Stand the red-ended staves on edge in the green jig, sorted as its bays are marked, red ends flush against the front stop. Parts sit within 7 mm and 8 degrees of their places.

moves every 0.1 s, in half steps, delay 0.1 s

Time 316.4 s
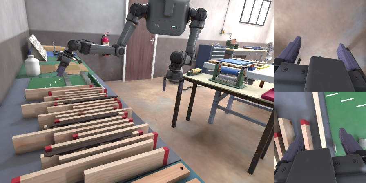C520 R370578519458588479455500589094e462539587 L562588501500600500400500507094e604545580

R500538500e500540500 L500540500e500540500
R500534500e500540500 L500536500e500540500
R500526500e497538501 L500526500e499538497
R500512500e497522501 Le499524497
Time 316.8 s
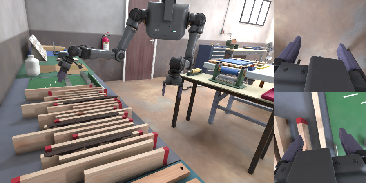C520 R370587519458588479455500589094e462548587 L562597501500600500400500507094e604554580

hold
hold
hold
hold
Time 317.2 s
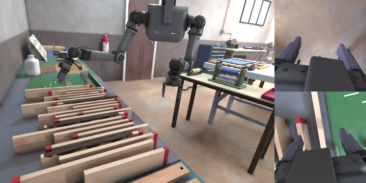C520 R370588518458588479455500589094e461551588 L562598501500600500400500507094e604557580

R500508500500500500460
R500516500500500500460 L500502500
R500526500500500500460
R500532500
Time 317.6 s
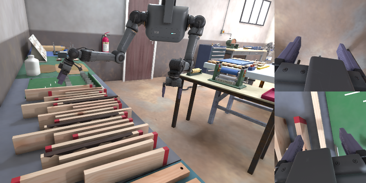C520 R370590518458588479455500589094e462551587 L562598501500600500400500507094e604557580

R500526500500500500460
R500518500500500500460
R501508498500500500463
hold
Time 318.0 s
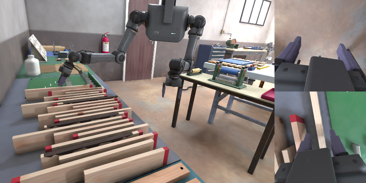C520 R370596519458588479455500589041e463552587 L562598501500600500400500507094e604557580

R500500500
hold
hold
R500508500
R498516499
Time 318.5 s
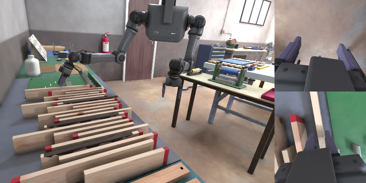C520 R370596518458588479455500589026e463552587 L562598501500600500400500507094e604557580

R500520500
R500518500
R500514500
R500510500
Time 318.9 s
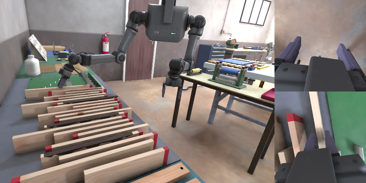C520 R370600518458588479455500589026e463552587 L562598501500600500400500507094e604557580

hold
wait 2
R500500500500498500474
hold
hold
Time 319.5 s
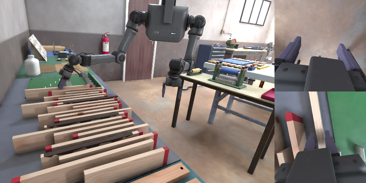C520 R370601518458588479454500589026e463552586 L562598501500600500400500507094e604557580

hold
hold
hold
hold
R497484497
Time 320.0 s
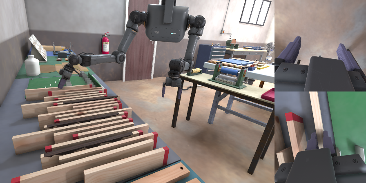C520 R370601518458588479454500589017e463552586 L562598501500600500400500507094e604557580

R493466495
R487438500
R487418512
R488412538
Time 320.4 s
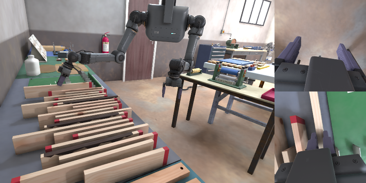C520 R369593518458588479454500589017e462551586 L562598501500600500400500507094e604557580

R490418562
R489440583
R488464596
R491486601500498500500
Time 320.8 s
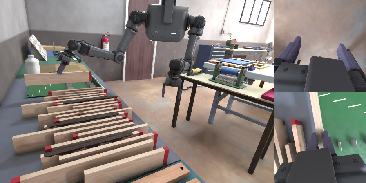C520 R366576530458588478454500589017e461552591 L562598501500600500400500507094e604557580

R493500600
R495508594
R499510585
R502508565
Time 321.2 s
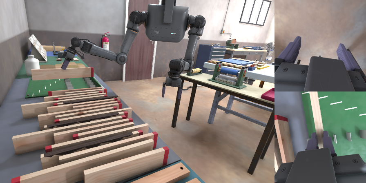C520 R365575552459588478453500588017e468555595 L562598501500600500400500507094e604557580

R505506540
R502502518
hold
hold
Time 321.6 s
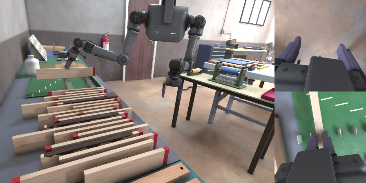C520 R365577562459588478453500588017e472557595 L562598501500600500400500507094e604557580

hold
R501514498
R503530499500498500500
R504538501
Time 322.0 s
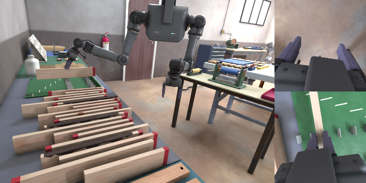C520 R365578562459588478453500588017e472557595 L562598501500600500400500507094e604557580

R502540501500500500500
R502554501
R503566503
R507558505
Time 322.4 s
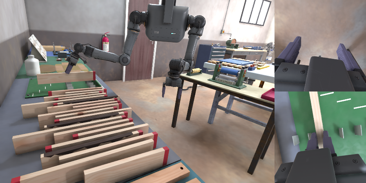C520 R366588562459588478453500588017e475557595 L562598501500600500400500507094e604557580

R507538505
R503520503
R502512501
R500506500
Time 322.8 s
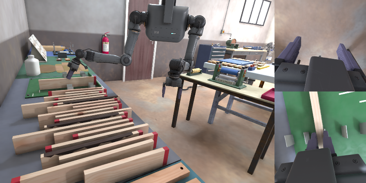C520 R367598563459588478453500588017e478558594 L562598501500600500400500507094e604557580

hold
hold
R500500500500500500510
R500500500500500500503
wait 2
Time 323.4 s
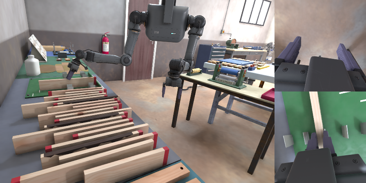C520 R367599563459588478453500588017e478558595 L562598501500600500400500507094e604557580

hold
hold
hold
R500486500500500500506
R502472501
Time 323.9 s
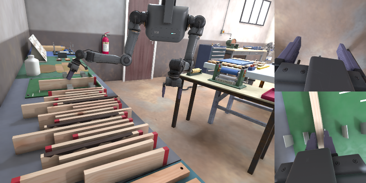C520 R367599563459588478453500588020e478558595 L562598501500600500400500507094e604557580

R504462495
R509462486
R522476468501500498500
R536492447501502496500
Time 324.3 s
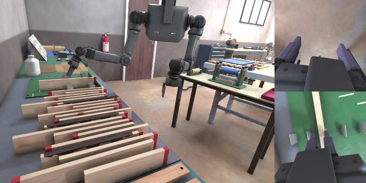C520 R368591562459588478453500588026e477558595 L562598501500600500400500507094e604557580

R550502427505502491500
R558502412508502484500
R561502409511502476500
R563504408514502473500
